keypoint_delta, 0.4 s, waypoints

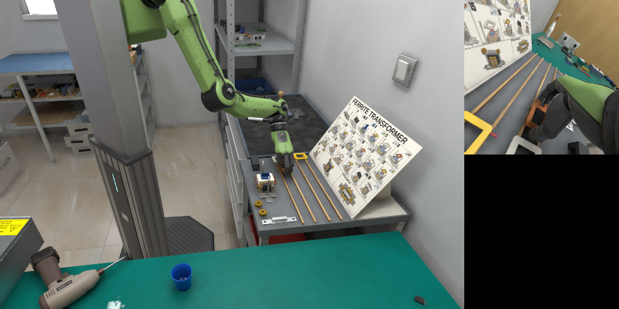R 199 644 915, 3 100 -2, 12 -2 -99, 60, tips 15 6 124, 24 81 126, 6 81 125, -10 38 62. Base. Camera 1519, 0 54 84, 100 1 0

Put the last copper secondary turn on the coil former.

R489445504480499484528501532t501512500i500494500m500495499r500500500 B500500500
